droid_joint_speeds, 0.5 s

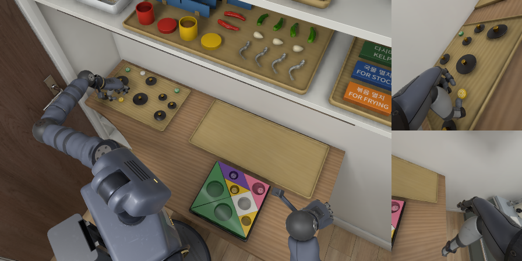R joints 85 65 -62 124 -110 90 -126, 492 -260 1077, 0 0 -100, 100 0 0, 96, tips 15 -12 123, 21 106 124, 4 106 125, -13 107 122, -28 104 102. L joints 109 124 -114 82 108 -54 -50, 240 699 853, 0 0 -100, -100 1 0, 20, tips 17 -22 107, 17 -71 107, 6 -44 74, -10 -40 66, -22 -39 60. Torso joints 665. Base. Camera 91 -295 2043, 26 44 -86, 84 -55 -3

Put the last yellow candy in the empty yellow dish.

[0.00, 0.00, 0.00, 0.00, 0.00, 0.00, 0.00, 0.00, 0.000, 0.000, 0.000, 0.000, 0.000, 0.000, 0.000, 0.000, 0.000, 0.000, 0.000, 0.000, 0.000, 0.000, 0.000, 0.07, -0.01, -0.16, -0.06, 0.03, 0.08, -0.08, 0.79, 0.000, 0.000, 0.000, 0.000, 0.000, 0.000, 0.000, 0.000, 0.000, 0.000, 0.000, 0.000, 0.000, 0.000, 0.000, 0.000, 0.000, 0.000, 0.000]
